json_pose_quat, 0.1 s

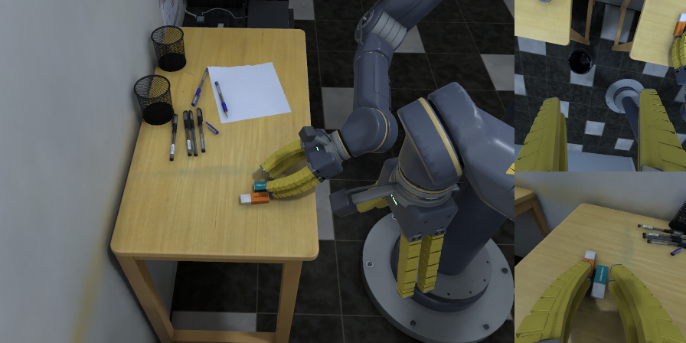R 648 -73 30, 86 -14 -50, -16 -99 0, 30. L 585 237 233, 0 0 -100, -9 -100 0, 110. Camera 874 467 809, -21 -58 -79, -94 34 0
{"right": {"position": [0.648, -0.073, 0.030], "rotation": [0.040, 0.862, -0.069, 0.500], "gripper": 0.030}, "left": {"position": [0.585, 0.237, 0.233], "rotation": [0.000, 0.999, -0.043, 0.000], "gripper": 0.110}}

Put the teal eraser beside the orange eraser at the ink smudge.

{"right": {"position": [0.643, -0.075, 0.064], "gripper": 0.039}}
